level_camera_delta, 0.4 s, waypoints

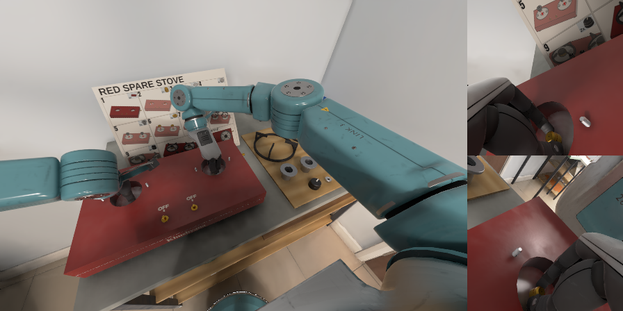R -65 391 324, 0 100 0, 46 0 -89, 3, tips 15 34 125, 15 61 126, 7 44 74. L -294 392 224, 1 100 0, 79 0 -61, 4, tips 15 -33 124, 15 -60 126, 6 -43 74. Base. Head -23 46. Camera 1273, 0 72 70, 100 0 0

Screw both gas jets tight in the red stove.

R500501501500576500497t501515495i503484494m500500495 L500501501500574500496t501487496i502516495m500500495 B500500500 E501500
